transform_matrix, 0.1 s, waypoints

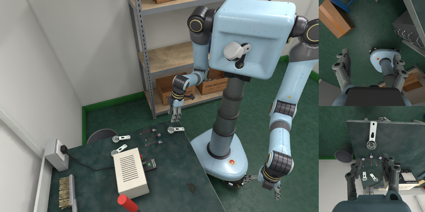R 324 -264 138, 20 -15 -97, 65 76 2, 56. L 501 241 75, 0 0 -100, 0 -100 0, 104. Camera 967 66 942, -60 -38 -70, -47 88 -8
right matrix: -0.731 0.652 0.202 0.324 0.636 0.758 -0.145 -0.264 -0.248 0.023 -0.968 0.138; gripper: 0.056
left matrix: 1.000 0.000 -0.001 0.501 0.000 -1.000 0.000 0.241 -0.001 0.000 -1.000 0.075; gripper: 0.104

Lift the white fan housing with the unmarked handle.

right matrix: -0.731 0.652 0.201 0.323 0.636 0.758 -0.145 -0.265 -0.247 0.022 -0.969 0.111
left matrix: 1.000 0.000 0.000 0.501 0.000 -1.000 0.000 0.241 0.000 0.000 -1.000 0.047
